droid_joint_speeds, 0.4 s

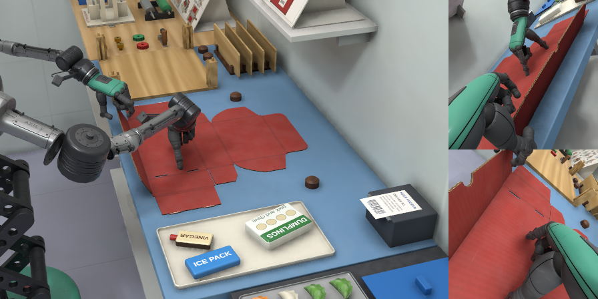R joints 70 30 -74 75 95 -58 -52, 545 -39 11, 1 1 -100, 10 100 1, 76, tips 15 -16 121, 15 106 124, 6 44 75, -10 40 66, -21 39 59. L joints 4 59 -21 131 44 -39 8, 424 135 47, 24 -20 -95, -73 61 -31, 34, tips 15 -13 109, 15 -80 111, 6 -43 74, -10 -40 66, -21 -39 60. Torso joints 226. Base. Camera 236 -1527 975, 24 81 -53, 96 -29 -1

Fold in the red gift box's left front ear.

[0.00, 0.00, 0.00, -0.01, 0.00, 0.00, 0.00, 0.37, 0.000, 0.000, 0.000, 0.000, 0.000, 0.000, 0.000, 0.000, 0.000, 0.000, 0.000, 0.000, 0.000, 0.000, 0.000, 0.13, 0.07, -0.08, -0.07, 0.23, 0.04, -0.18, 0.65, 0.000, 0.000, 0.000, 0.000, 0.000, 0.000, 0.000, 0.000, 0.000, 0.000, 0.000, 0.000, 0.000, 0.000, 0.000, 0.000, 0.000, 0.000, 0.000]
